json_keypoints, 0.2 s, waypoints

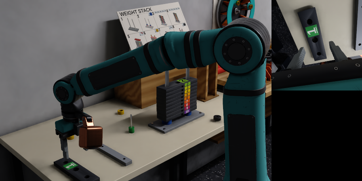R 566 249 87, 2 -1 -100, 6 -100 1, 68. Camera -451 761 719, 75 -57 -35, -61 -79 -3
{"arm": {"points": [563.4, 249.9, 207.0, 562.9, 293.1, 86.7, 568.3, 205.5, 87.3]}}

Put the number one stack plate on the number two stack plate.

{"arm": {"points": [564.0, 257.5, 203.5, 560.9, 301.2, 83.5, 568.0, 213.8, 83.5]}}
